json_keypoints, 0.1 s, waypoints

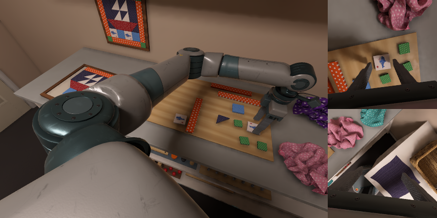R 452 -367 273, 0 0 -100, -32 -95 0, 128. L 646 90 45, 0 0 -100, -89 -46 0, 69. Base. Head 52 50. Camera 102 59 581, 39 51 -77, 79 -61 0
{"right": {"points": [452.0, -367.0, 393.5, 476.2, -296.7, 273.7, 428.2, -436.7, 273.2]}, "left": {"points": [646.1, 89.7, 164.6, 606.2, 69.6, 44.7, 685.2, 110.1, 44.5]}, "base": [0.0, 0.0, 0.000], "head": [0.911, 0.873]}

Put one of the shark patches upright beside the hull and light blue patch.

{"right": {"points": [452.3, -367.1, 393.4, 476.5, -296.9, 273.5, 428.5, -436.9, 273.3]}, "left": {"points": [646.4, 89.8, 149.4, 606.5, 69.6, 29.6, 685.5, 110.1, 29.3]}, "base": [-0.3, -0.3, 0.000], "head": [0.899, 0.869]}
